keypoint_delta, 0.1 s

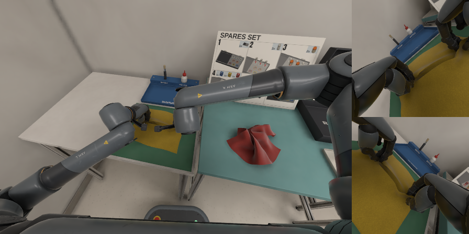R 9 488 338, -1 100 1, -3 -1 100, 0, tips 18 44 121, 25 59 124, 6 59 123, -14 43 56. L -147 487 384, 1 99 13, -25 13 -96, 0, tips 18 -47 119, 25 -58 123, 6 -55 121, -13 -40 61. Base. Head 2 50. Camera 1257, 0 77 64, 100 0 0

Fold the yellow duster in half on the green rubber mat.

R500501500t502521490i499486495m500490495r500500500 L500500500t499506503i500500501m500498501r500500498 B500500500
